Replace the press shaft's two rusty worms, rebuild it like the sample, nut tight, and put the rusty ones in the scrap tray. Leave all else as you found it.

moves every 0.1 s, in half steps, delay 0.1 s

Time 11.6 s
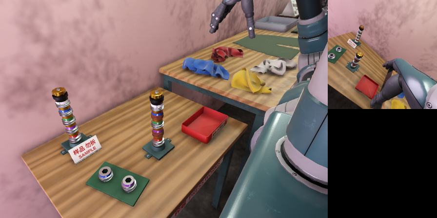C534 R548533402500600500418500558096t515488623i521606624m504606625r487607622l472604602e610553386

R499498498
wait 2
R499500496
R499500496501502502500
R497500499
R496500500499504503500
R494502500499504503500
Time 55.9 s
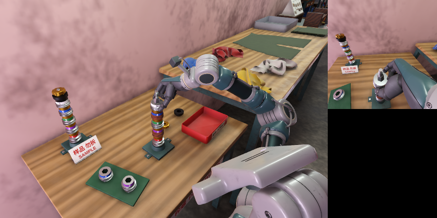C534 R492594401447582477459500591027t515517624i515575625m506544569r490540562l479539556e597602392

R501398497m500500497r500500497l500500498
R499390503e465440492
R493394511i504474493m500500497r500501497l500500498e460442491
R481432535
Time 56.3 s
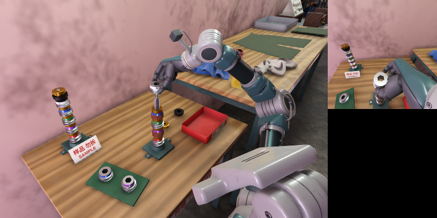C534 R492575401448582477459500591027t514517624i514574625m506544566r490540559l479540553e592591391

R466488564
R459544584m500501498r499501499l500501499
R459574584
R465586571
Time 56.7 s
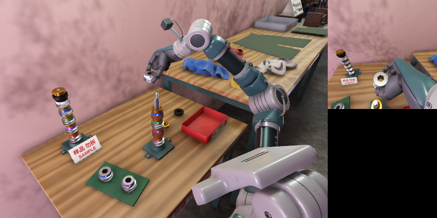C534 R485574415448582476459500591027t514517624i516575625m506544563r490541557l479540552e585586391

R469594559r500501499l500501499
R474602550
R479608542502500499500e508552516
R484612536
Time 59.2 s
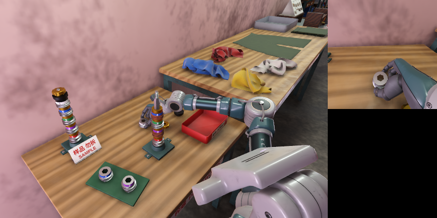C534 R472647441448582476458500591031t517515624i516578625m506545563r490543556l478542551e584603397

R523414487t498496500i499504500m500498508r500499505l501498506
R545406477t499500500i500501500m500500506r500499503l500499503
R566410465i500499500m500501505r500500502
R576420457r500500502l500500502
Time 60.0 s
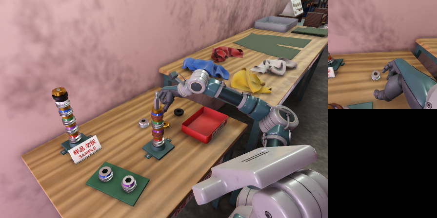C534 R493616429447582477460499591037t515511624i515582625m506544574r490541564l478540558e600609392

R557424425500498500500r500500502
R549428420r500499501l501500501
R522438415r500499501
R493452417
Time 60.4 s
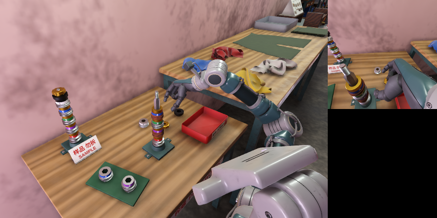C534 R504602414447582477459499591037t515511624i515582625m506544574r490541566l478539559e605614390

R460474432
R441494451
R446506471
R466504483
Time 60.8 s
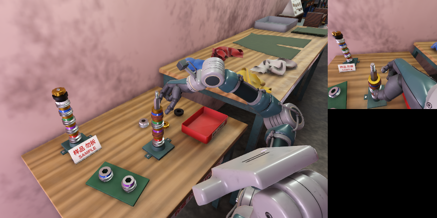C534 R496598402448582477459500591037t515511624i515582625m506544574r490540566l479539560e602605390

R484502491
R493500494e495504504
R496500495
hold
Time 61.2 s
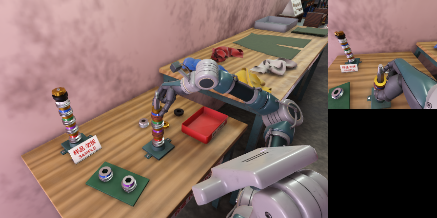C534 R492599401448582477459500591037t515511624i515582625m506544574r490540566l479539560e600601390

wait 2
R501498497t500505500i500495500
hold
Ri500495500
Rt500504500i500495500
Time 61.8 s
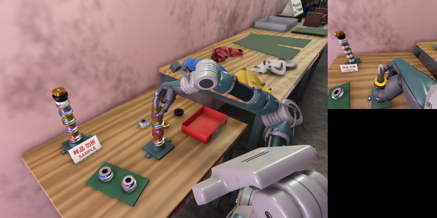C534 R492599401448582477459500591032t515514624i515579625m506544574r490540566l479539560e600601390

Rt500504500i500495500
Ri500495500
Rt500504500i500495500
Rt500504500i500495500
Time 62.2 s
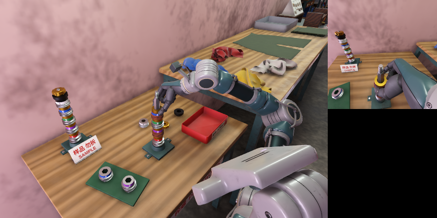C534 R492599401448582477459500591025t515519624i515574626m506544574r490540566l479539560e600601390

Rt500504500i500497500
Ri500495499
Rt501511498i502488497m500500498r500500498l500500498
Rt501518496i502481495m500500497r500500497
R501482497t502520495i503480494m500500497l501500497
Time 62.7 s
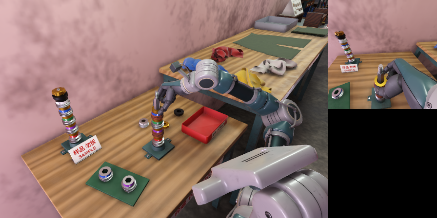C534 R492599401448582477459500591021t515521625i515571625m506544574r490540566l479539559e600601390

R501454497t501521495i502479494m500500497r500500497
R501422497m500500497r500500497l501500498
R501400497m500500497l500500498
R500392496m500500497r500500497l500500498
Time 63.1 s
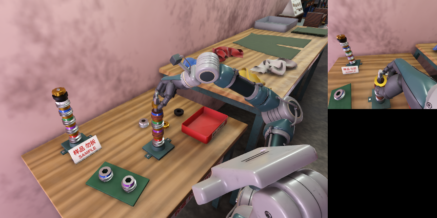C534 R492591401448582476459500591020t515522624i515570625m506544570r490540562l479539556e598596389

R500388496e470434483
R487404477m500500497r500500497l500501498e468440484
R466432449
R445468420m500500497r500501498l500501498
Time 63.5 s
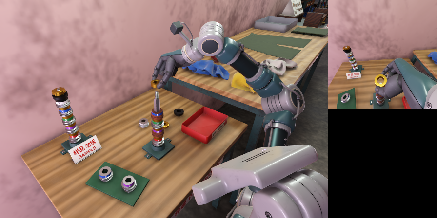C534 R491570400448582476458500591020t515522624i514570625m507544566r491540559l479540554e593582386

R433496407501498502500
R432526410501496502500
R435554422501496502500m500501499r499501499l500501499
R443580440500496500500e478502508
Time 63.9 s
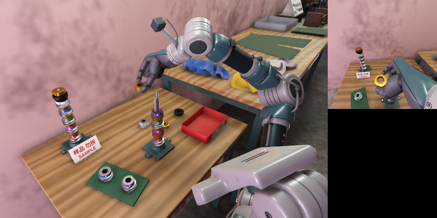C534 R479568383448582476457500590020t515522624i514570625m507544564r491541557l479541552e586572382

R452598458500496500500e483516517
R460608474500496500500r500501499e487524522
R466612483500496500500e489526523
R469614486498496501500
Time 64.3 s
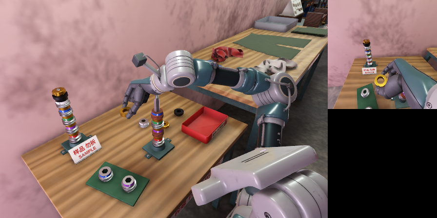C534 R469587374449582475455499589020t515522624i514570625m507545563r490542557l478542552e582573384

R469614486500496500500
R469614486500496500500
R469614486
R472608487500496500500e465522521
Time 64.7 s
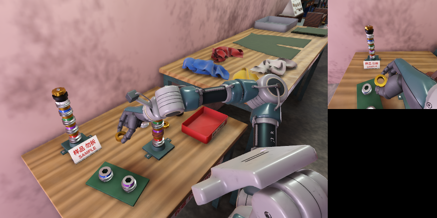C534 R462610372449582473453500588020t515522624i514570625m507545563r490542556l478542551e578577388

R474598488
R479578491
R486550492
R493526494
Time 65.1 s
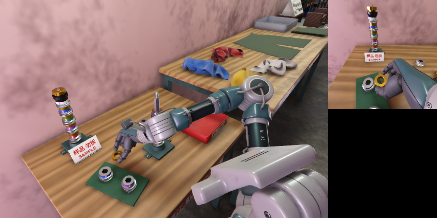C534 R457630370450582472452500587020t515522624i514570625m507545563r490542556l478542551e570580391

R497510499
R500504500
hold
R501500497
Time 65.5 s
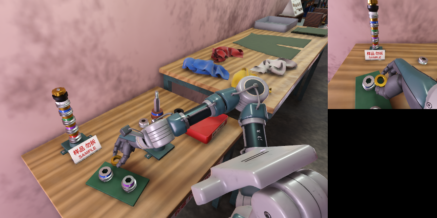C534 R456634370450582472452500587020t515522624i514570625m507545563r490542556l478542551e568580392

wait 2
R482502487500498500500
R466508477
R452514469
R454518468503500501500
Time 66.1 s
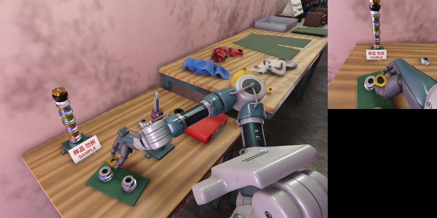C534 R453635368450582471451500587020t515522624i514570625m507545563r490542556l478542551e564579391

R468520478
R487522488t500521495r500501500
R499516496
hold
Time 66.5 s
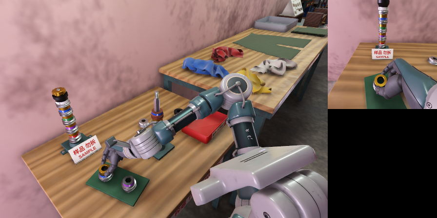C534 R446639364450582472451499587020t515522624i514570625m507545563r490542556l478542551e554577390

hold
Rt500516496i503484496
R502504499t500505499i501495499
Rt500499500i500501500
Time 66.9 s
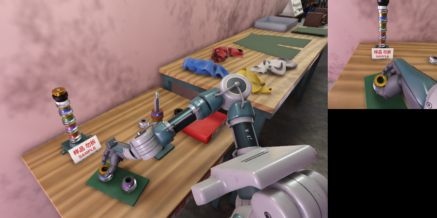C534 R446639364449582472451499587020t515522624i515570625m507545563r490543556l478542551e554578391

Rt500499500
Rt499498500i499502500
R501494497t500498500i500502500
R501468497t500495500i500506500m500500502r500499501l500499501
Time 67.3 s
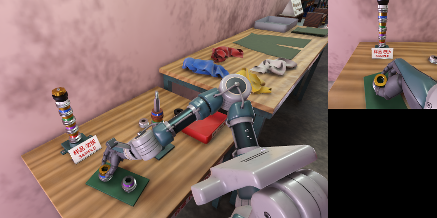C534 R446640364450582472451500587024t515519624i514572625m507545563r490543556l478542551e554578391

R502438499t500490500i501511500m500499506r500498504l500498504e522484492
R511408507500502500500t500492500r500499503l500499503e538480488
R521394516m500500506r500499507l501498503
R533390524500502500500m500500506l501499504
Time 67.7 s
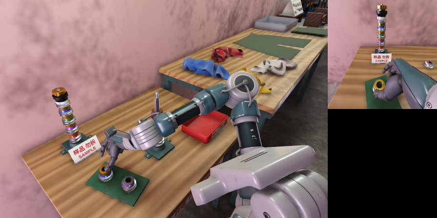C534 R447627365450582472452500588037t515511625i515583625m507544568r490541560l478540554e558575389

R539392530500502500500l501499504
R544396533500504500500r500500502e558502495
R544396533500504500500r500500502l500500502e550504496
R545396534500504500500m500500501e544504497
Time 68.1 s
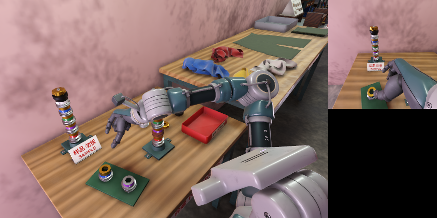C534 R455606371449582473453500588039t515510624i515583625m507544573r490541565l479539558e570573386

R545396534500504500500
R550402537500504500500
R556408541500504500500
R566418550500504500500
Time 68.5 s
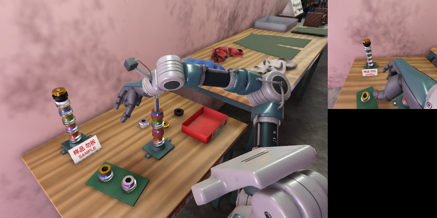C534 R465586379448582474455500589039t515510624i515583625m507544574r490541566l479539559e578572385

R574432556500504500500
R581450562e544536509
R584468565499504498500e543544512
R581494564
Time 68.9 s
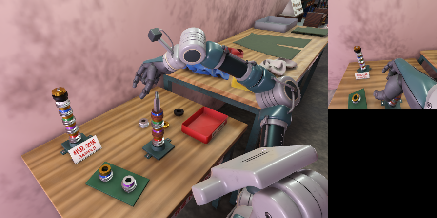C534 R480573391448582475457500590039t515510624i515583625m507544574r490541566l479539559e586576385

R573518554
R547552534502502499500
R518580513
R499596498
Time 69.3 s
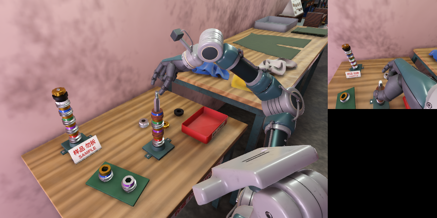C534 R492579401447582476459500591039t515510624i515583625m507544574r490541566l479539559e595587387

R498596494500500500500
R500590496
R500580496
R500558496
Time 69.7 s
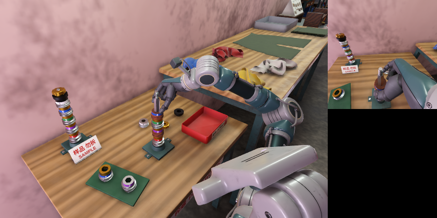C534 R492598401447582477459500591039t515510624i515583625m507544574r490541566l479539559e600599390

R501536497
R499518498
R499508498
hold
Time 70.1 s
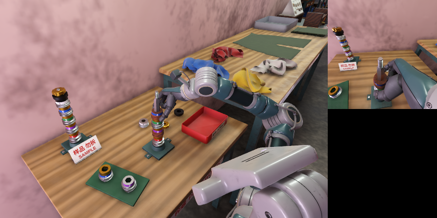C534 R492605401447582477459500591039t515510624i515583625m507544574r490541566l479539559e601605390

R501500497
hold
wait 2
Rt500504500i500495500
hold
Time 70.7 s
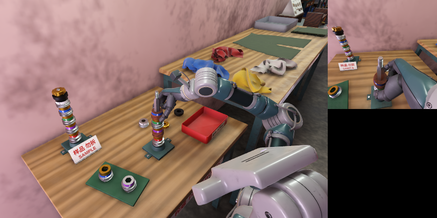C534 R492605401447582477459500591038t515510624i515583625m507544574r490541566l479539559e602605390

Rt500504500i500495500
Rt500504500i500495500
Ri500495500
Rt500504500i500499500
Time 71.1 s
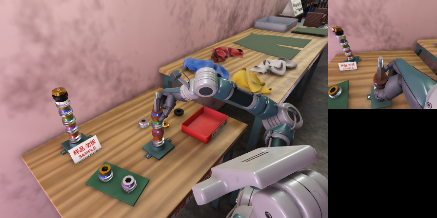C534 R492605401447582477459500591031t515515624i515578625m507544574r490541566l479539559e602605390

Rt500504500i500501500
Rt500504500
Rt500504499i500493499
Rt501513497i502482497m500500497r500500497l500501498
Rt502522495i503474494l501500497
Rt502525494i503474493m500500497
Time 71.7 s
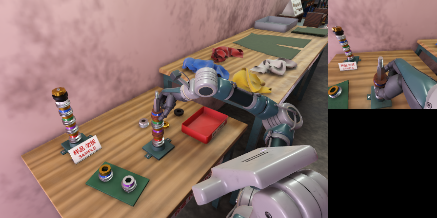C534 R492605401447582477459500591027t515518624i515576625m507544574r490541566l479539559e602605390

R500482496t502525494i503474493m500500497r500500497l501501497
R500456496m500500497l501500498
R501426497t502525494m500500497r500500497l500500498e485464499
R501404497m500500497r500500497l500500498
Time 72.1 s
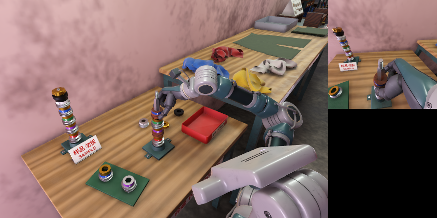C534 R492602401448582476459500591026t514519624i514575625m507544570r490541562l479540555e601603390

R501396497
R503392497m500500497r500501497l500501498
R504394500
R508396504m500500497l500501498
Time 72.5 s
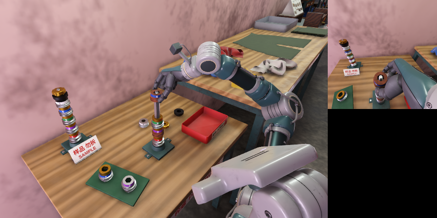C534 R492583400448582476459500591026t514519624i515575625m507544566r491541559l479540553e597591388

R525426516m500501498r499501498
R553480534
R574534549
R579562552
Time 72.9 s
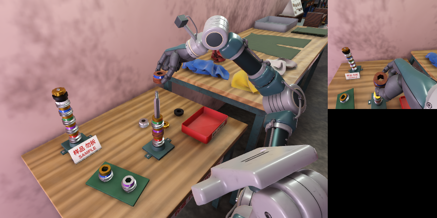C534 R497569404448582476459500591026t514519624i515575625m507545563r490542556l479541551e595585386

R571570546
R565578542
R559584538
R556590535499500498500
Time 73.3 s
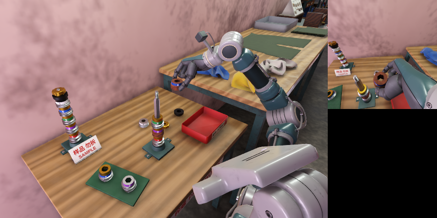C534 R512583414447582477459499591026t514519624i515575625m507545563r490542556l478541551e604603389

R550592530
R547594527
R545596528500498500500e513606484
R545598528e514602475
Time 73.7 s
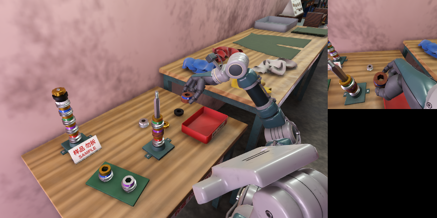C534 R522602421447582477459500591026t514519624i515575625m507545563r490542556l478541551e607626388

R544600526
R537598520
R526592514
R513574506t504525494m500500499r500501499l500501500
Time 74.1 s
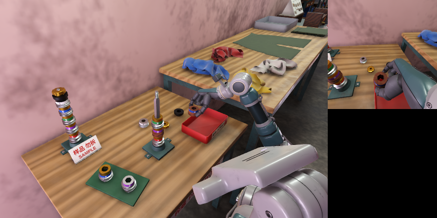C534 R531622427447581476459500591026t514519624i515575625m507545563r490542556l478541551e609646383

R504548500
hold
hold
hold
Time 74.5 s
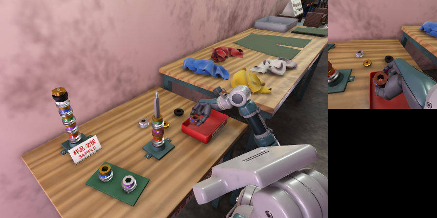C534 R533633428447582476459500591026t515518624i515575625m507545563r490543556l478542551e610655379

hold
hold
hold
R514514491
R524532485
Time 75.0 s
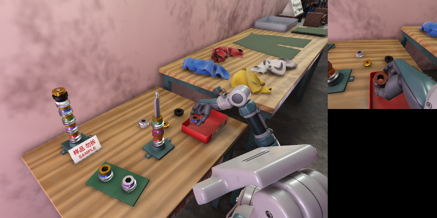C534 R533633428447582477459500591026t515518624i515575625m507545562r490543556l478542551e610655379

R520552486
R508558493e507540467
R501550497499498498500
R501532497
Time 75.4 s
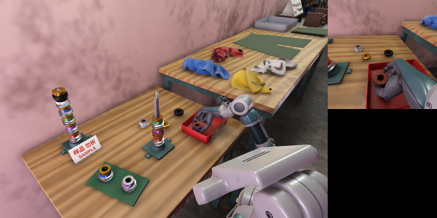C534 R536644426447582477459500591026t515518624i515575625m507545562r490543556l478542551e610663373

R501514497
hold
R499504498
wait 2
R499506498t500513498i501487498
Rt499500500i500500501
Rt500499500i500501500
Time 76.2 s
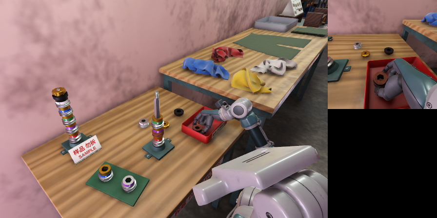C534 R536646426447582477459499591028t516517624i515576625m507545562r490543556l478542551e611665371

Rt500498500i500501500
Rt500498500i500502500
R497500499t500498500i500503500
R497476499t499493500i500509500m500499504r500499504l501498502
R497446497t498493500i499510500m500499506l500499503
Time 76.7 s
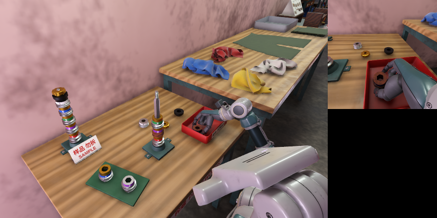C534 R536646426448582476459500591031t516515624i515578625m507545562r490543556l478542551e611665371

R496412495t499496500i500505500m500501507r500498507l501498506
R489400489m500500506l500500504
R465406475t500501500i500498500m500500506r500500504l500499502
R440426459r500500502l500500502
